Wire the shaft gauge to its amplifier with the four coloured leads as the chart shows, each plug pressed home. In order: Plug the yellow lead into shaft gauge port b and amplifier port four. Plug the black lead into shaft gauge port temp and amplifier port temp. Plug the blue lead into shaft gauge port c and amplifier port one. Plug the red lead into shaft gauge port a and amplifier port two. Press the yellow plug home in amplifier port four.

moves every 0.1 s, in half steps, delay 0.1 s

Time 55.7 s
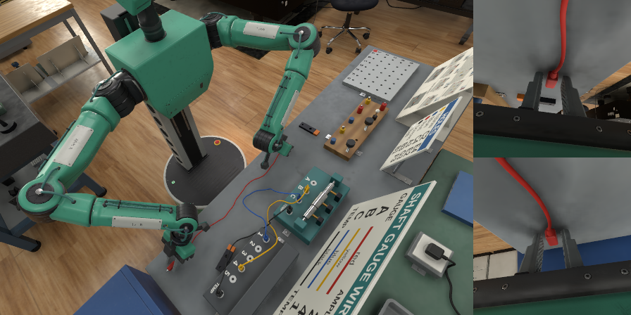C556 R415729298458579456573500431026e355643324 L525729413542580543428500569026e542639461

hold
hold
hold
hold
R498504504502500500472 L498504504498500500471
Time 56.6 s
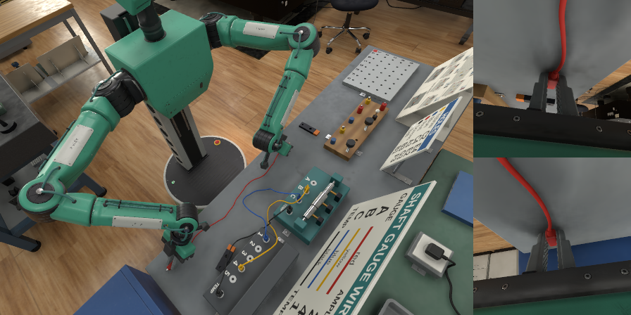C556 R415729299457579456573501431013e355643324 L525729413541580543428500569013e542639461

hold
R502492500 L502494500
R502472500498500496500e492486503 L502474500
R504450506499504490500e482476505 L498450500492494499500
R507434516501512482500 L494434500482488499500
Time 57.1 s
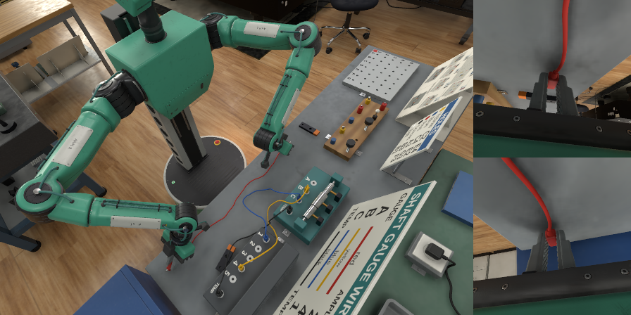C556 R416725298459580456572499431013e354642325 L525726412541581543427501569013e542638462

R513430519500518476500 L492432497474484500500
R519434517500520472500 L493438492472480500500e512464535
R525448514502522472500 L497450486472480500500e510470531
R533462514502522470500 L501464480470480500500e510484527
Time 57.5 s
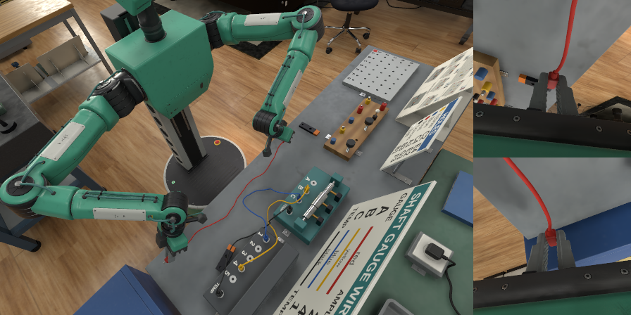C556 R419711301470587461561486422013e347638327 L524711411537588531419513557013e545629469

R537474513502520470500 L504476478470478500500e510494523
R541478515502520472500 L504480476470480500500e507496520
R543482515500520472500 L504484474470480500500
R545486513500520470500 L506488472470480500500
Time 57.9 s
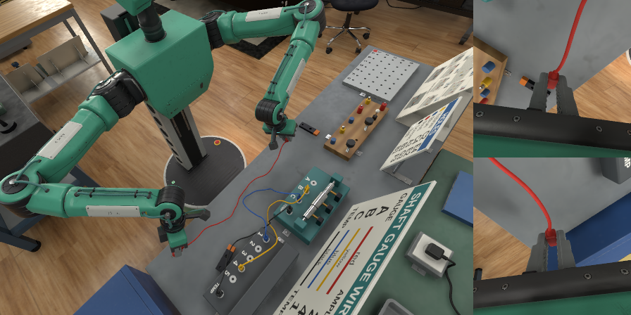C556 R428706304484593466543476413013e345637327 L524706405533593516411524539013e547626475

R547488513502520470500 L508490471470480498500
R547490513502520470500 L508494471472480498500
R547492513500520470500 L506494472470480500500
R547492511500520470500 L508494469470480500500
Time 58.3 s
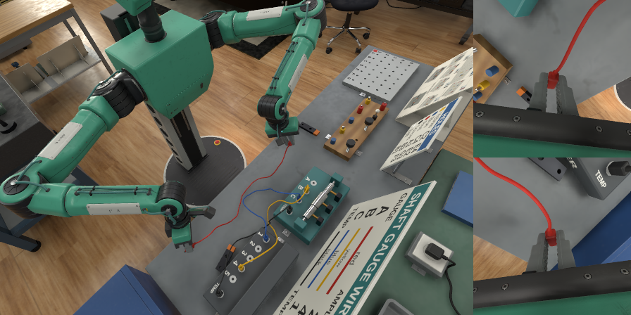C556 R439704306500595468522469408013e346638327 L526704397532595500407531518013e549627478

R549492511502520470500 L510494471470480500500
R549494511502520470500 L510496469470480498500
R549494511500520470500 L508496469470480498500
R549494511500520470500e516502495 L508494469470480500500e502508502
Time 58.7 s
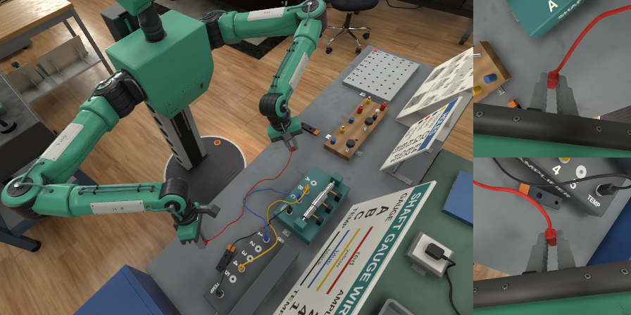C556 R448703308514594468502467406013e347640326 L528704391533593486406533498013e550629481

R549492511502520470500 L510494469470480500500
R551492511502520470500 L512494469470480498500
R551494511500520470500 L512496469470480498500
R547496509500520472500 L512496469470480500500
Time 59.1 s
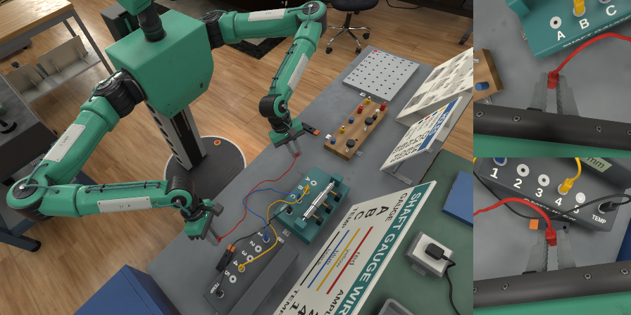C556 R461702310531588464477470407013e350641326 L530703383538587469408530473013e551632481

R549496507500520470500 L514496469470480500500
R549496507500520470500 L514496471470480498500
R547496507502518470500 L514498471470480498500
R548498505502518470500 L516498469468480498500
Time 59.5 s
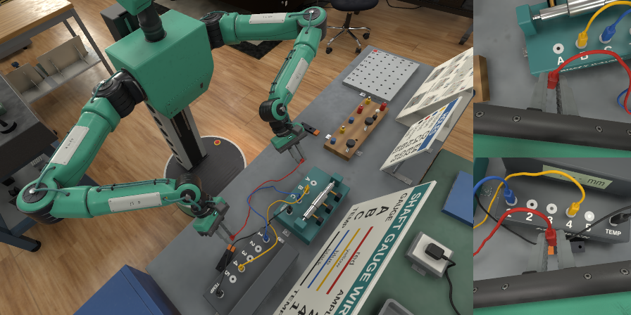C556 R472702311544580458457478413013e355644324 L533702375544579457414522453013e551636480

R550504499500520472500e534518494 L518502467470480498500e497528484
R550508495500522470500e542522497 L522508464470480498500e497530484
R547512491500520472500 L526512466472482498500e497536486
R543516487500516476500 L526512470474484500500e495540482
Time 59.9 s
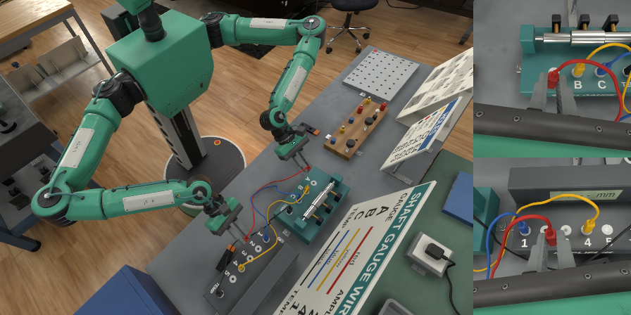C556 R481703310553570452441489420013e361648323 L537703368551569449422511438013e551642478

R533514490501514480500 L520510475480486499500e495530484
R522510494501510484500 L513508483486492499500
R512504495499506490500 L507506491490496499500
hold
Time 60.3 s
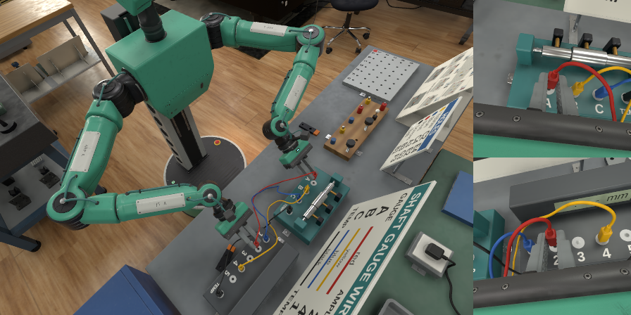C556 R490707307558562446432500427013e367654323 L542706362557560444429501429013e550649475

R502498504
R500498504
L500498502
hold
R500508502 L500506502500498500500
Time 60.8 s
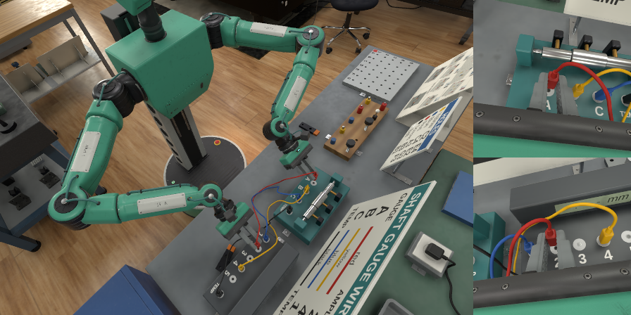C556 R490707307558561446431500427013e367655323 L542707362557559443430500429013e550650475

R500520502 L500518502
R500524502 L500524502
R500520502 L500520502
R500516504 L500516504
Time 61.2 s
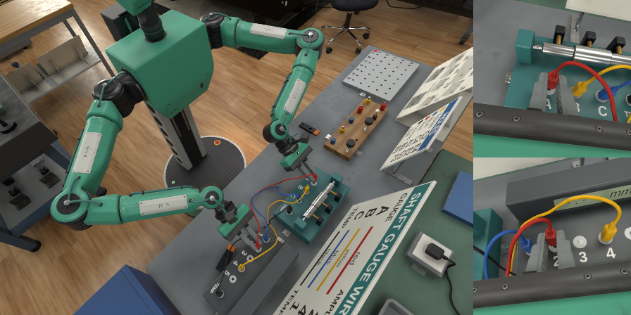C556 R490711307558561446431500427013e368657323 L543710361558560444430500428013e550652474

R500516504500500502500 L500516504
R500524502 L500520502
R500526502 L500524502e495508490
R500524502 L500524502
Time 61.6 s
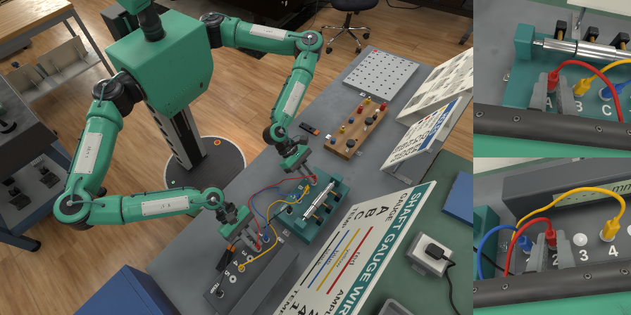C556 R490714307558560445431500427013e369659323 L543713361558558443430500428013e549655474

L500520502
R500508502 L500506502
R500500502e506492500 L500498502504500504500
R500498504e506492500 L500496502
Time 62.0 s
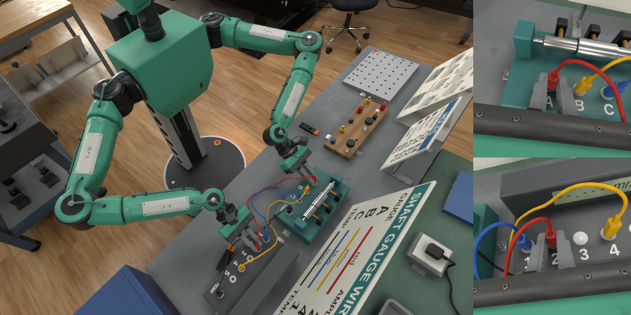C556 R490715307558560445431500427013e369660323 L543714361558558443430500428013e549655474

Re506498500
hold
hold
hold
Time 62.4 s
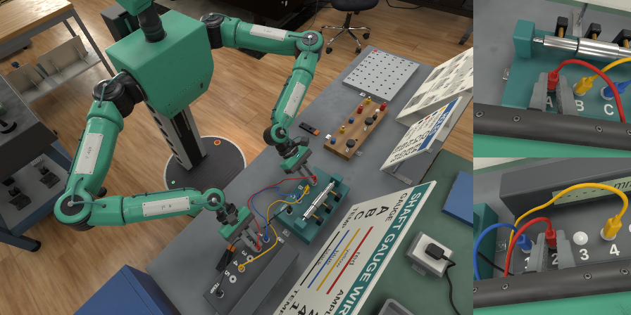C556 R490715307557561445431499427013e369659323 L543714361557560444430500428013e549654474

hold
R500498504500500500513 L500496504500498500513
hold
L498498502
L498500502
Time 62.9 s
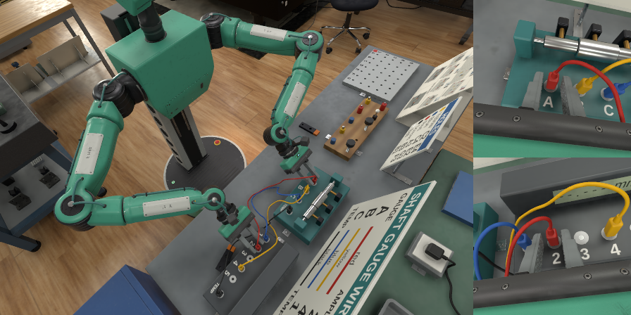C556 R490715307557561446431499427026e369658323 L543714361558560445431500428025e549654474

R498498500
hold
R494494506 L496494506
R485482517 L487486515
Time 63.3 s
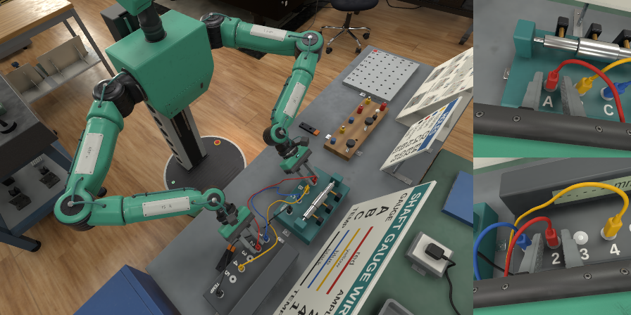C556 R490715307557561446431500427026e369658323 L543714361558560445431500428026e549654473

R472466526 L476474526
R456456535 L466464534
R443458522e448476504 L463460543e509476515
R441472484502500502500 L465458549e510474521
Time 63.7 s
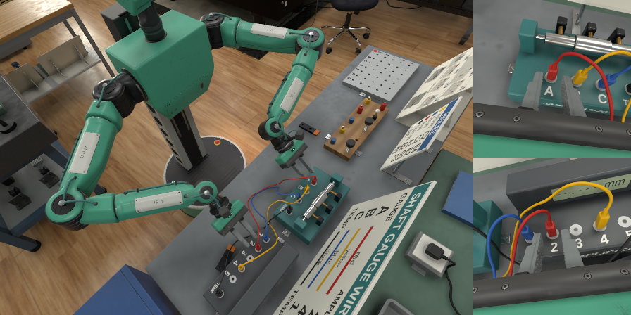C556 R484709312557561446431500427026e362656324 L538709366558560445431500428026e550652476

R447488454 L472460552500500500534
R460504443502500502500 L478466554
R478516443 L485472549e508482528
R501522452 L491478537
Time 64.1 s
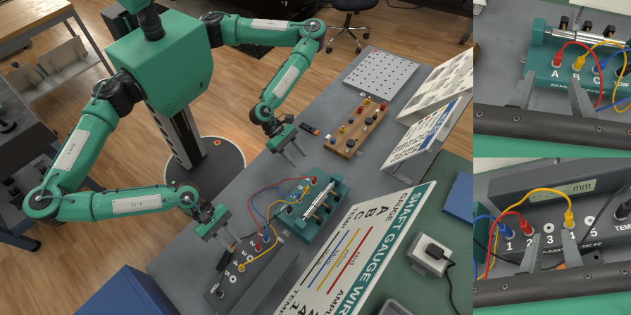C556 R474705306557562446431500427026e350653325 L532701376558560444430500428047e553647482

R515526463 L494486524
R518522475e528500494
R513518483e524502496 L500498504
R511512487500500500500
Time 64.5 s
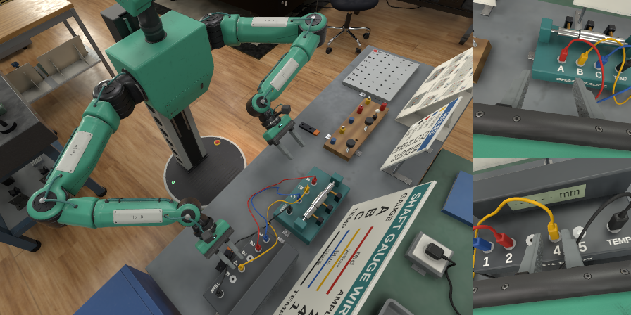C556 R474711295556563447431500427026e352654325 L530697382558560445431500428060e554644486

R509512491
R506506496
hold
hold
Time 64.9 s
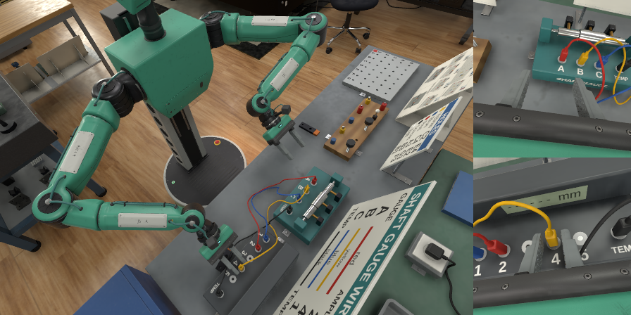C556 R477715292556563447431500427026e355656325 L530697382558560445431500428060e554644485

R498496504
hold
R500498502500500500474
hold
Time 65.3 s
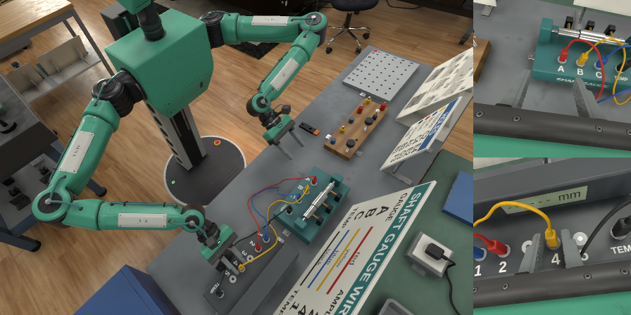C556 R477714292556563447431500427026e355656325 L530697382558560445431500428060e554644485

hold
hold
hold
R498500504496500496500
R498504504494500494500
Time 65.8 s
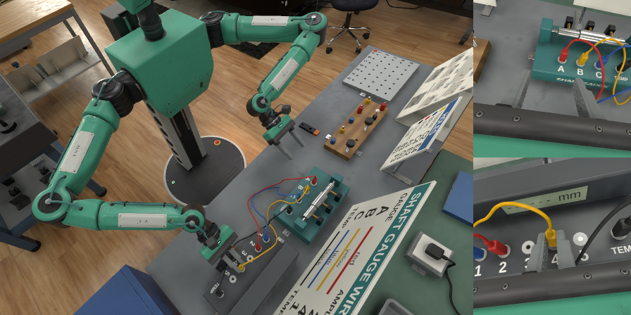C556 R477715292556563447431500427013e355656325 L530697382558560445431500428060e554644485

R498512504
R500516502
L500500502
R500514502
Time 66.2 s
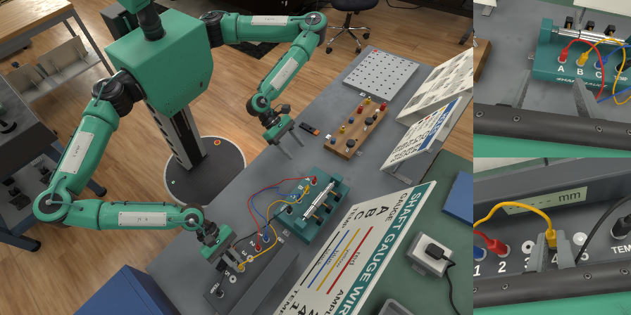C556 R477715292559559444431500427013e354657325 L530697382558560445431500428060e554644485

R498504502
R498496502
hold
hold
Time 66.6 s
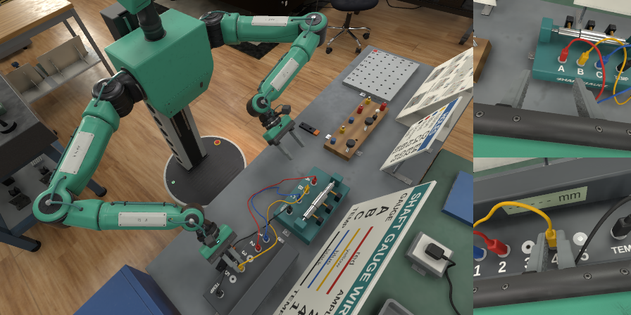C556 R477715292558560445431500427013e354657325 L530697382558560445431500428060e554644485

hold
hold
R500496504500500500513
hold
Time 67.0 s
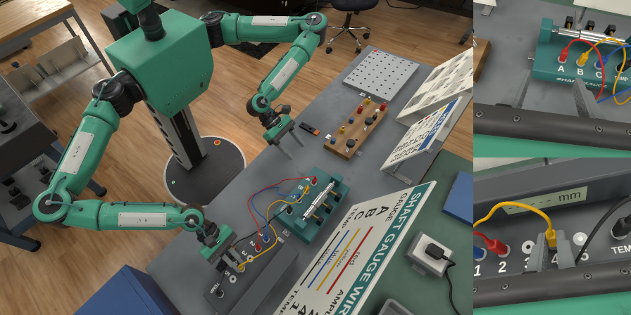C556 R477715292558560445432500427013e354657325 L530697382558560445431500428060e554644485

R498498502
R496498504
R491488511
R481478519
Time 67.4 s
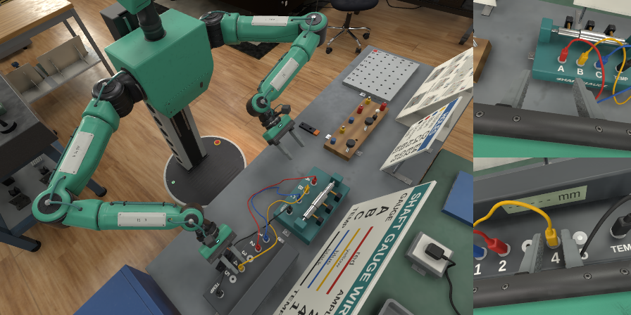C556 R476714293558560445432500427026e354657325 L530697382558560445431500428060e554644485

R470468530
R465460539
R461456541e461482509
R459458541498500500534e461478509
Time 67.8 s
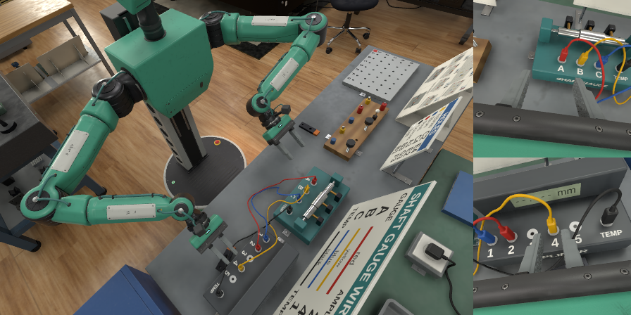C556 R469707299558560445432500427026e347655326 L530697382558560445431500428060e554644485

R461462539
R466466536500500500500
R474472528
R481482519
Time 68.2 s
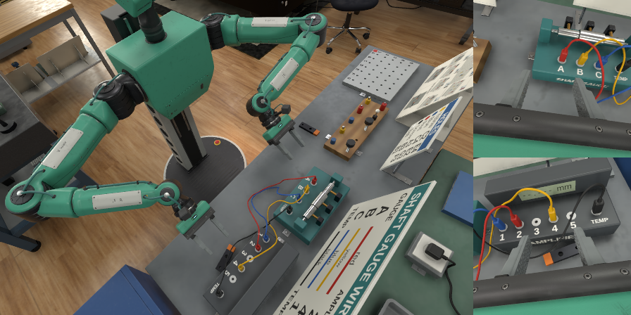C556 R461699307558560445431500427060e338651329 L530697382558560445431500428060e554645486

R491490511
hold
hold
hold
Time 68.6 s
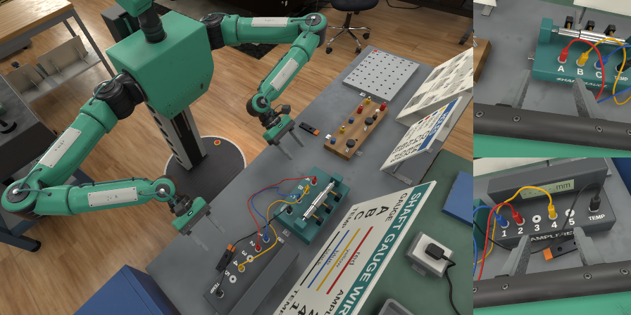C556 R459698309558560445432500427060e335651330 L530697382558560445431500428060e554645486

hold
hold
hold
hold
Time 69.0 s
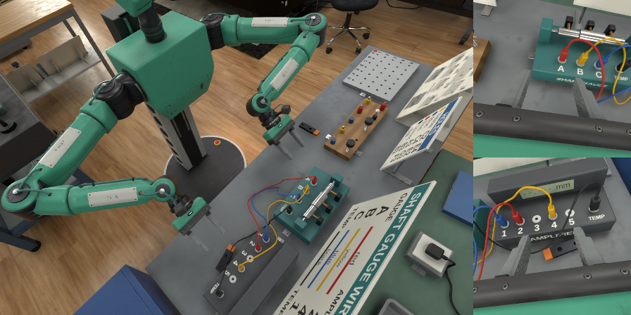C556 R459698309558560445432500427060e335651330 L530697382558560445431500428060e554645486

hold
hold
hold
hold
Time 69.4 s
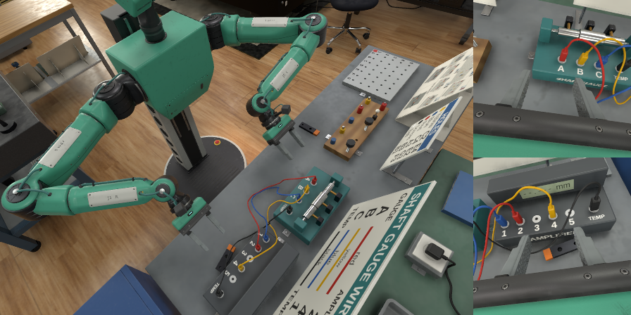C556 R459698309558560445432500427060e335651330 L530697382558560445431500428060e554645486

done
